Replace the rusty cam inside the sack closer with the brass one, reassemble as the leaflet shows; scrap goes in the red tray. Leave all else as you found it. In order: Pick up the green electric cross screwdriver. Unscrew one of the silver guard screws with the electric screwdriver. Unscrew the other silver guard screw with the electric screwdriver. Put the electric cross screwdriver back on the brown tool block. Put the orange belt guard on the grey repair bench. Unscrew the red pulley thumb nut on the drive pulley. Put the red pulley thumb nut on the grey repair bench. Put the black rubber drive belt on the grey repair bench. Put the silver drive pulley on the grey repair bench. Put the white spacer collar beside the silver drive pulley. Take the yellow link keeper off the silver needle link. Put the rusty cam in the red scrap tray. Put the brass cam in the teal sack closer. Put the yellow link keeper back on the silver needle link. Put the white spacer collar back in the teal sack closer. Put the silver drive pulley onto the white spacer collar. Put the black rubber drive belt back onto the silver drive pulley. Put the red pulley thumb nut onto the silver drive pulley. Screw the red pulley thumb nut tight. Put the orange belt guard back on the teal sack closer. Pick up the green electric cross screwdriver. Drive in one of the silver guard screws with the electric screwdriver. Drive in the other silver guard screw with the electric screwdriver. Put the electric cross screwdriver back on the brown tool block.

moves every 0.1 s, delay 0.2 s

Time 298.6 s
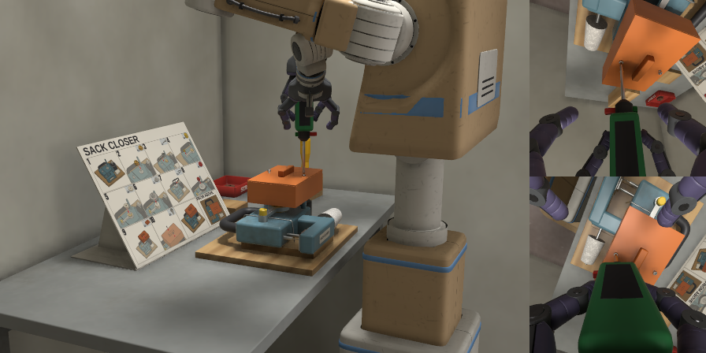C513 R523554639497600500400497501034t500475645i500526646e556464680 L524557620502577564400500504080t500548646i500452647e478485552

R501495500
R501487499
R499480500500501500500
R486479506501505500500
R471483512500508500500
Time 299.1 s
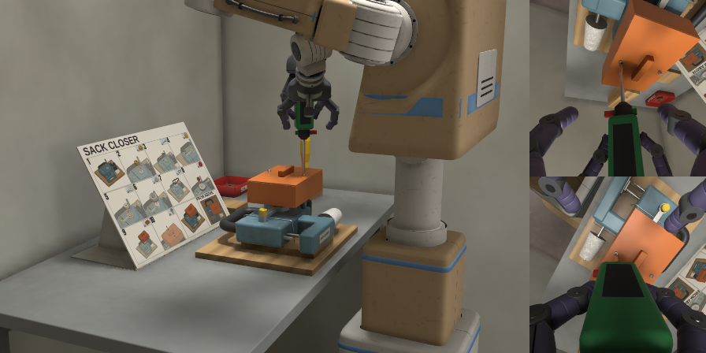C513 R523553639497600499401497489034t500475645i500526646e557463680 L524557621502577564400500504080t500548646i500452647e478484552

R462490516500509500500e492501487
R462497516500508501500e488504484
R470500513501505501500
R481502509
R491501504
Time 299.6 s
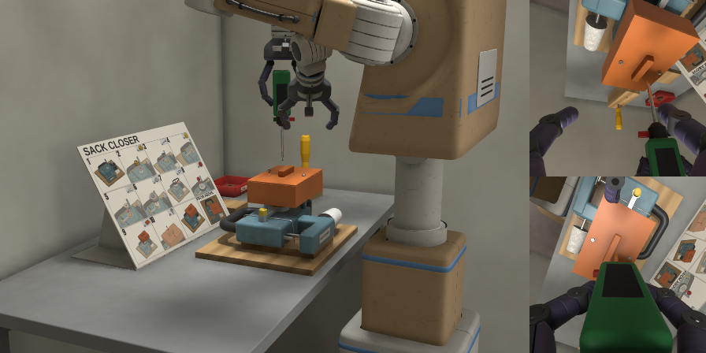C513 R508546646498600499400498502034t500475645i500526646e555462675 L524557621502577564400500504080t500548646i500452647e478484552

hold
R501498500500500501500
hold
R502499500
R502505500
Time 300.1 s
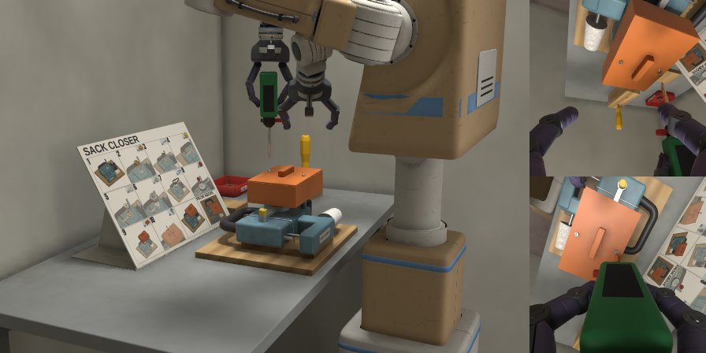C513 R502547648497600500400497504034t500475645i500526646e553463672 L524557620502577564400500504080t500548646i500452647e478484553

R501510500
R501511500
R502509500
R502508500500500501500
R502507499
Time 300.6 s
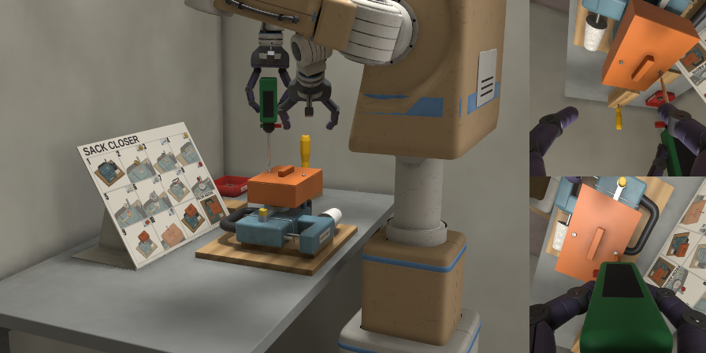C513 R502551649497600500400497504034t500475645i500526646e552466673 L524557620502577564400500504080t500548646i500452647e478484552

R502505499t500541478i500442455
R501505500
hold
hold
hold
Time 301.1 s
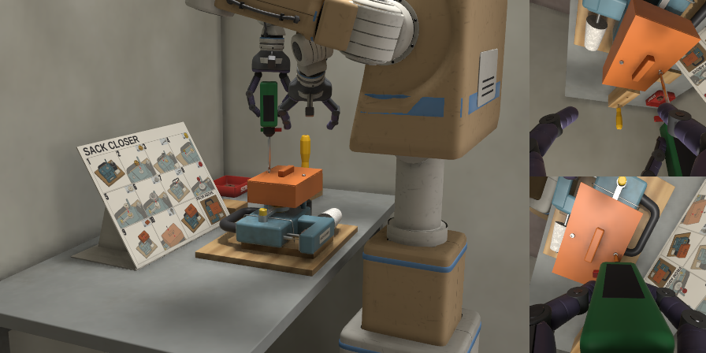C513 R502553649496600500400496504034t500475645i500526646e551467674 L524557620502577564400500504080t500548646i500452647e478485552

hold
hold
hold
hold
R501505499
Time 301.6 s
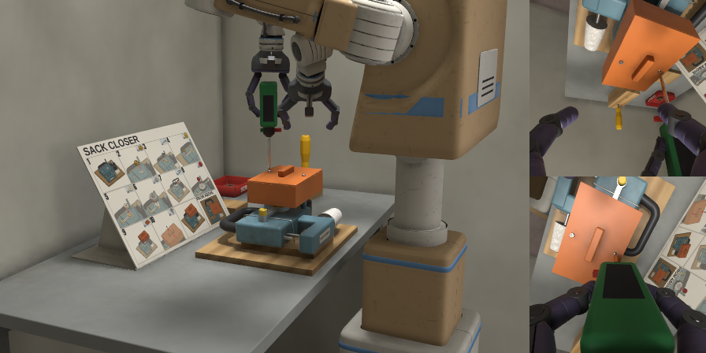C513 R502553649497600500400497504034t500475645i500526646e551467674 L524557620502577564400500504080t500548646i500452647e478485552

hold
hold
R502505500
hold
hold
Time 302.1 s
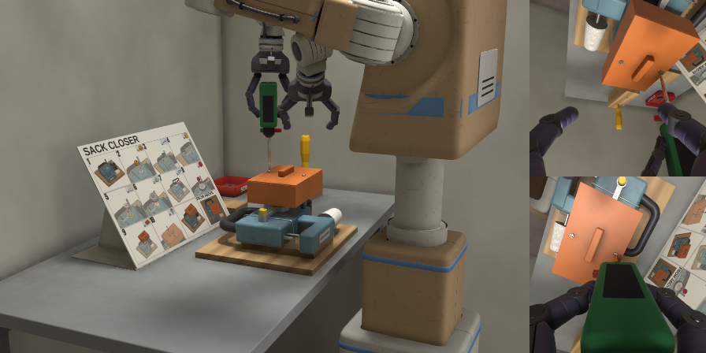C513 R502553649497600500400497504034t500475645i500526646e551467674 L524557620502577564400500504080t500548646i500452647e478485552

hold
hold
hold
hold
hold
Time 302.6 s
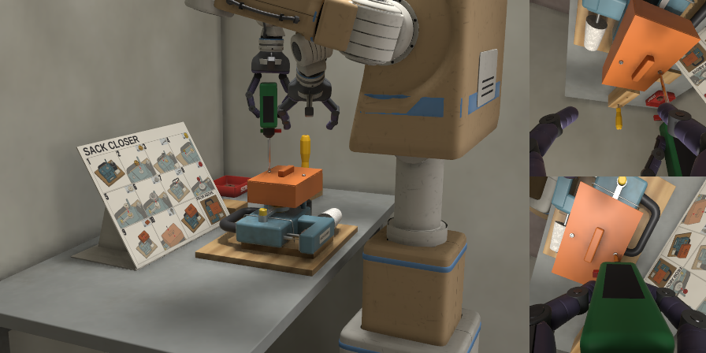C513 R502553649496600500400496504034t500475645i500526646e551467674 L524557620502577564400500504080t500548646i500452647e478485552

hold
hold
R501504500
hold
hold
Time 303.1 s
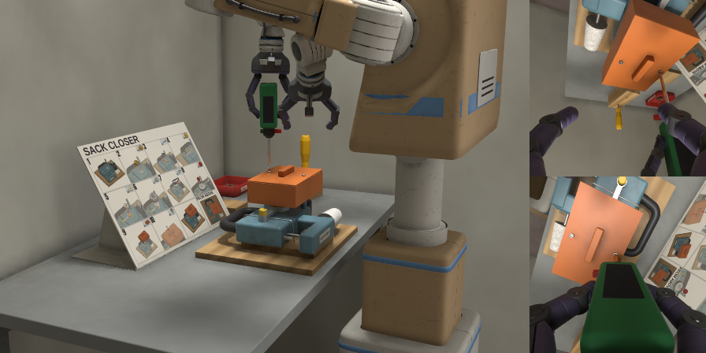C513 R502554649496600500400497504034t500475645i500526646e551467674 L524557620502577564400500504080t500548646i500452647e478485552

hold
hold
hold
R502503499
hold
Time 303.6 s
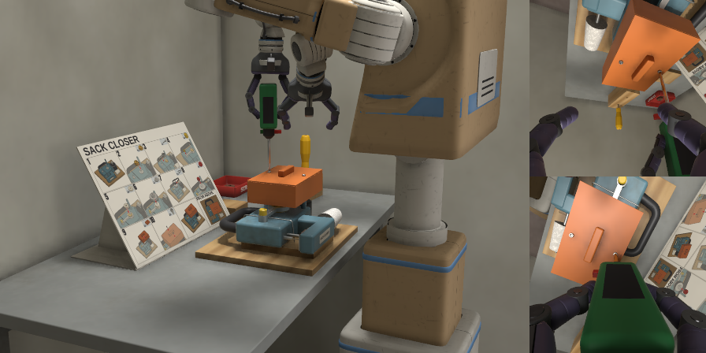C513 R502554649497600500400497504034t500475645i500526646e551468674 L524557620502577564400500504080t500548646i500452647e478485552

hold
hold
hold
hold
hold
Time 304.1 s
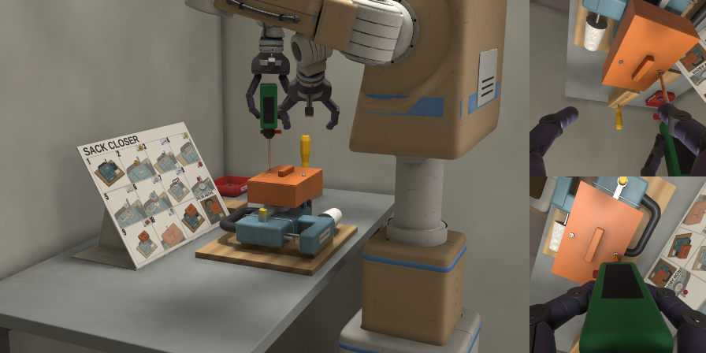C513 R502554649497600500400497503034t500475645i500526646e551468674 L524557620502577564400500504080t500548646i500452647e478485552

R501504499
hold
R501503500500501500500
R501501500500495500500
R501499500500489500500
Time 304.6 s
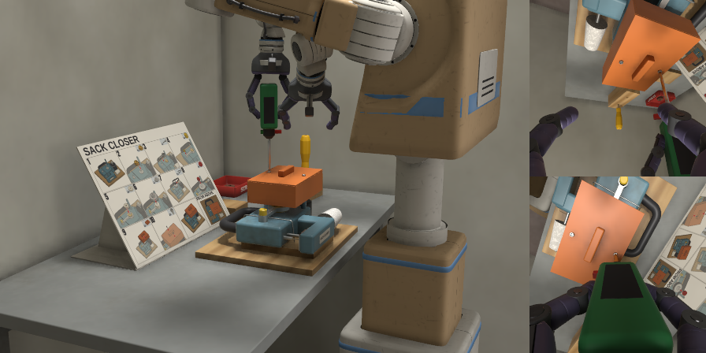C513 R502554649496600500400496501034t500475645i500526646e551468674 L524557620502577564400500504080t500548646i500452647e478485552

R501498500500491500500
R502495499 L501499500
R502487499 L495499502
R502479499500501501500t500541478i500442453 L486499506
R502480499500505501500e505489494 L476499510
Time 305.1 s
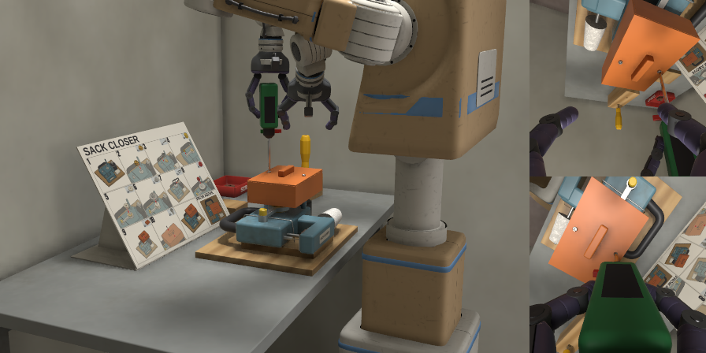C513 R502553649497600499401497489034t500475645i500526646e551467674 L524557621502577564400500504080t500548646i500452647e478485552

R501486498500509500500 L468499513
R501493498500510500500 L464499514
R501497499500508500500 L466499513e494509483
R502499500 L475499511
L484498507
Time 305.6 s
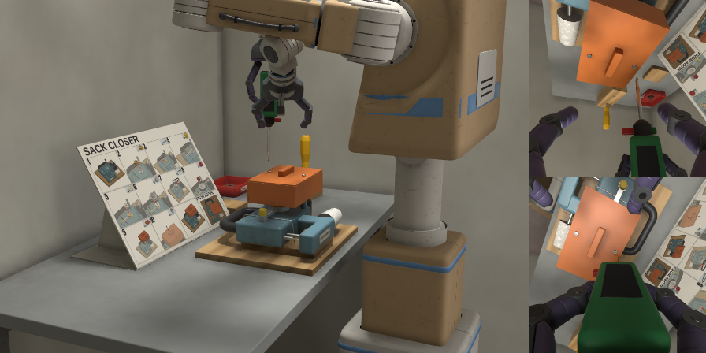C513 R502546648496600500400496502034t500475645i500526646e553463673 L508557627503577564400500504080t500548646i500452647e473492542

L493498503
L499498501
hold
hold
L502499508
L502499517
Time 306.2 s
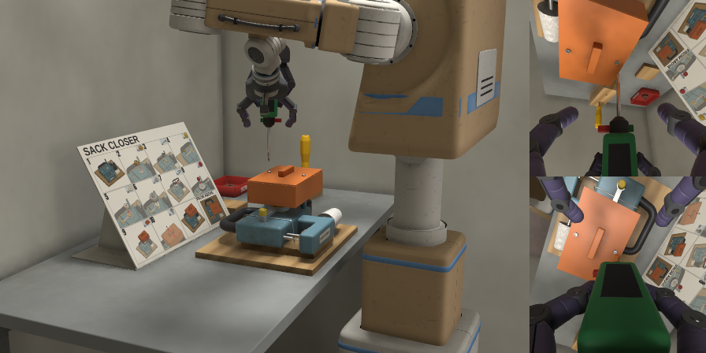C513 R502547648496600500400496503034t500475645i500526646e553463673 L501557630502577564400500504080t500548646i500452647e472493539

R502498500 L502499526
L501499531
L501498530
L500498525
L495498514
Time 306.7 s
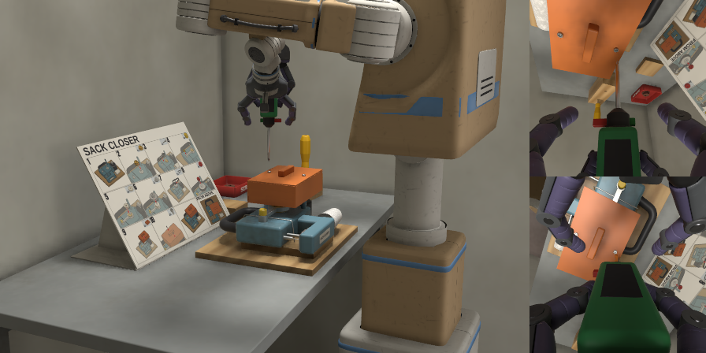C513 R502547648496600500400496503034t500475645i500526646e553463673 L501557640503577564400500504080t500548646i500452647e475493548

L490499505
L489499500
L490499499
L493498499
L499498499i500506500
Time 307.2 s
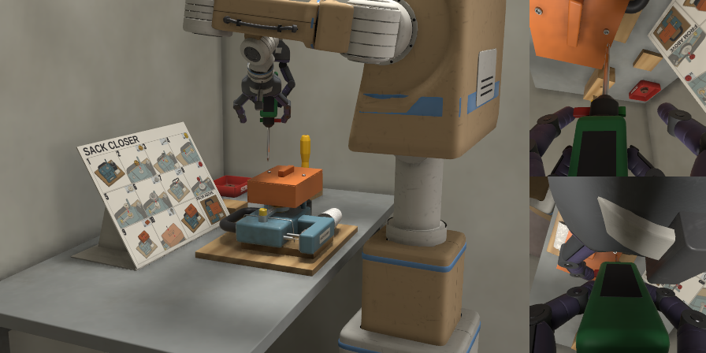C513 R502547648496600500400496503034t500475645i500526646e553463673 L498557648503577564400500504084t500548646i500449646e476494553

L508499499
L514499497i500505500
L512499486i500502500
L506498475i500500501
L501498468i500499500
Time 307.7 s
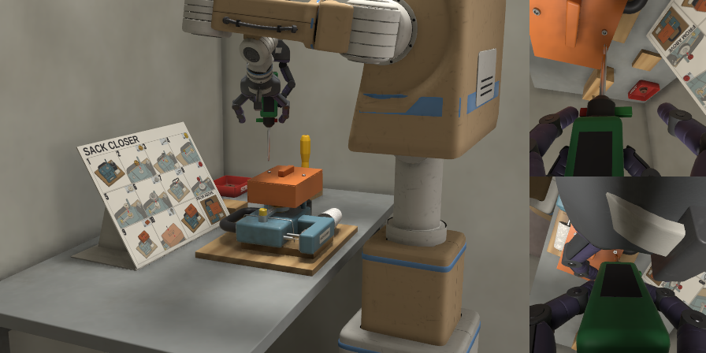C513 R502547648496600500400496503034t500475645i500526646e553463673 L498557647502577564400500503079t500548646i500453646e476494553

L500499466
L501499473
L501499481
L501499491
hold
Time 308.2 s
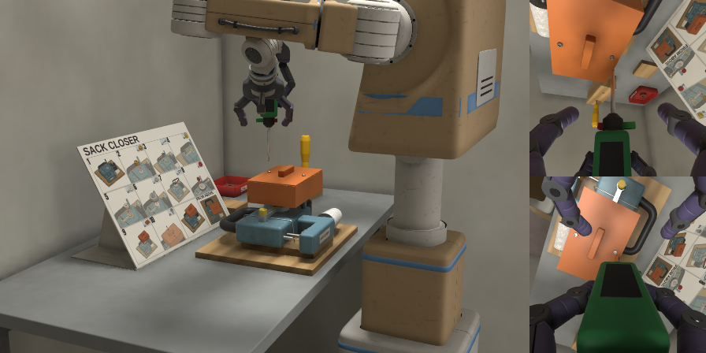C513 R502547648496600500400496503034t500475645i500526646e553463673 L499557632502576565400500503080t500549646i500453646e472494540

hold
hold
hold
R504498509500502500500 L499500492497502501500
R506497522500503500500 L495502484493504502500
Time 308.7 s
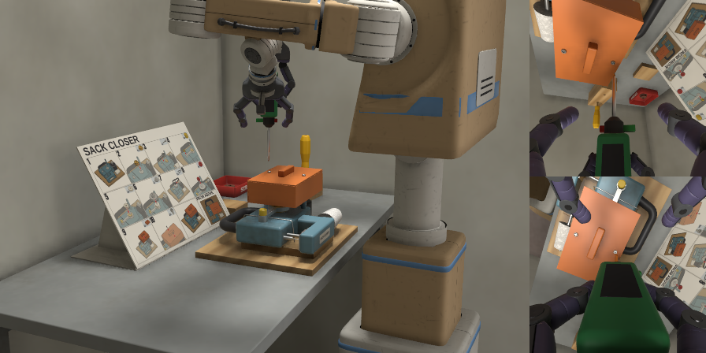C513 R502547648496600500400496503034t500475645i500526646e553463673 L499557630502577564400500504080t500549646i500452646e472494538

R509496535500505500500 L492504475489505502500
R512496545500506500500 L489506468486507503500
R513496551500507500500e518503524 L488507464485508504500
R513496552500507500500e518503521 L487508463484509504500
R513495552500508500500e516502519 L487508461483509504500
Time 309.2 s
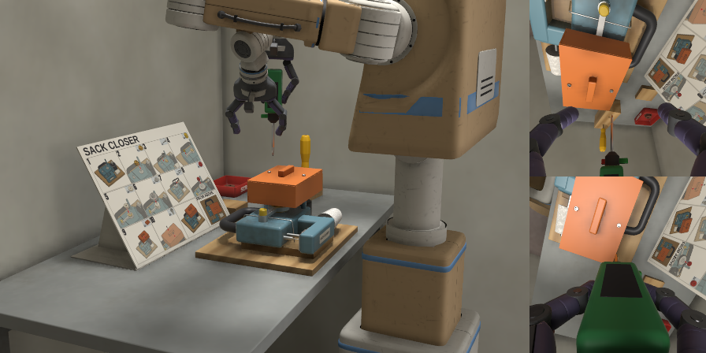C513 R506546665496600500401497512034t500475645i500526646e558463682 L495560617504587550401497513080t500549646i500452646e472491534

R512495553501508500500e514501517 L486507460483509504500
R512496551501507500500e511502514 L487508461483508504500
R513495552500508500500e509503512 L487508461483509504500e504485502
R513496551500508500500 L487507463484509504500e506482504
R512499552501508500500 L488507465485508503500e506483506
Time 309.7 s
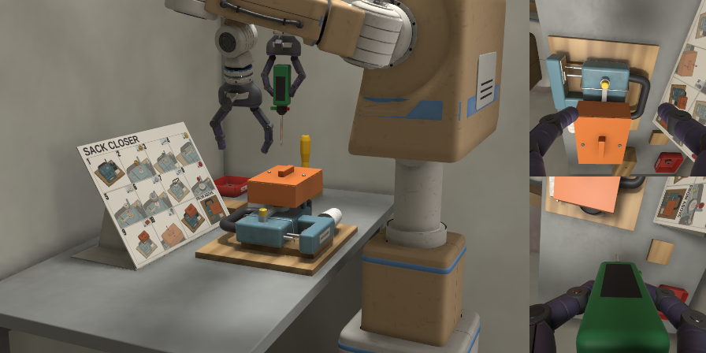C513 R512545694497600500403497526034t500475645i500526646e568464693 L487565596504598522405497530080t500549646i500452646e473486530

R511507549501508500500 L492505473488505503500e505486507
R511517545501510499500 L494503481492504502500e504491506
R509529535501510500500 L498501490
R506538524501509500500e494532515 L500500496498501501500
R504542512501508500500 L501499498
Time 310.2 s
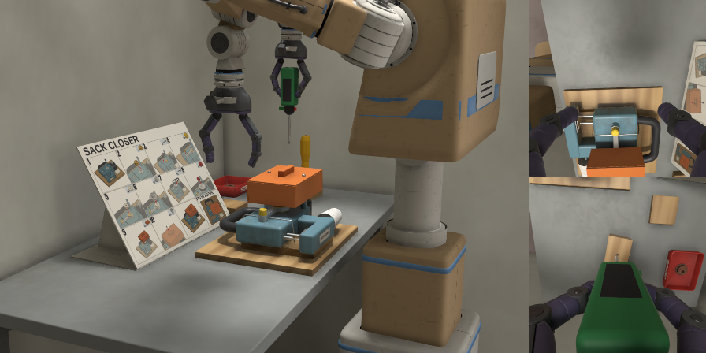C513 R518550721498600500409498542034t500475645i500525646e571469700 L482568582500600501409500541080t500549646i500452646e475478531

R503543504501507500500 L501499499500500500500
R501534499501505500500
R500522497501504501500
R500510497
hold
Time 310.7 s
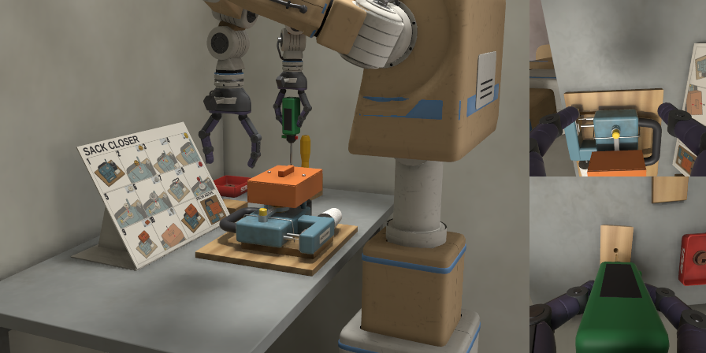C513 R519571727498600501415498552034t500475645i500525646e570483706 L482568581500600500409500541080t500549646i500452646e476478532

R501497498500500500500
hold
hold
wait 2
L500499498
R501497497 L500499497
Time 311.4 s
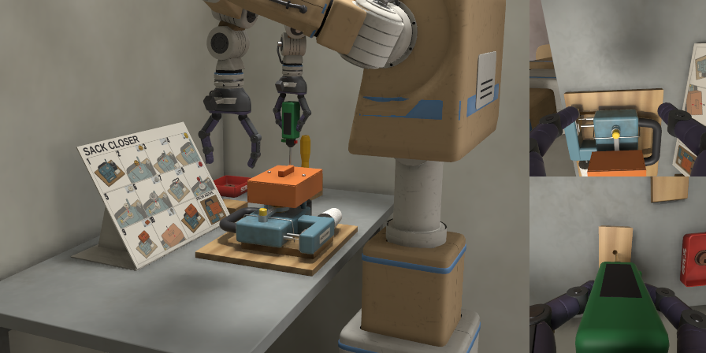C513 R519574727498600501416497554034t500475645i500525646e570485707 L482568581500600500409500541080t500549646i500452646e476478532

hold
hold
hold
R502503499 L501499499
R503508499500500499500
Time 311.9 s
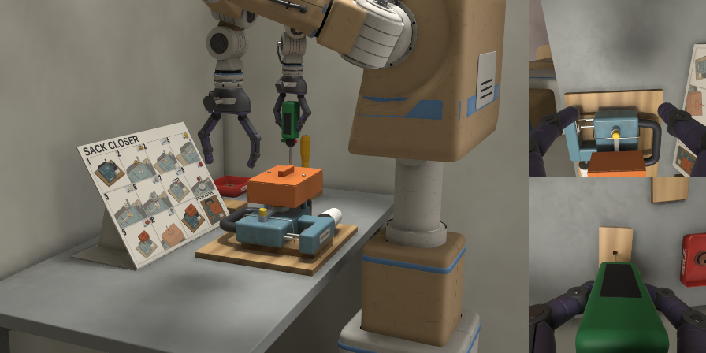C513 R518574726498600501416497554034t500475645i500525646e570485707 L481568581500600500409500541080t500549646i500452646e476478531

R502509499e494515500
R501507498e495513500
R502507498e496511500
R502507498e495510499
R501510498e495511499
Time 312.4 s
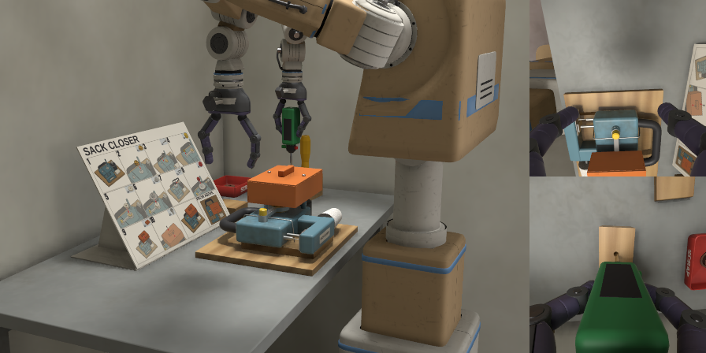C513 R519579726499600501416498554034t500475645i500525646e569490708 L481569581500600500409500541080t500549646i500452646e476478531

R501515498e494511498
R501519499
R502521499
R501519498
R501514498
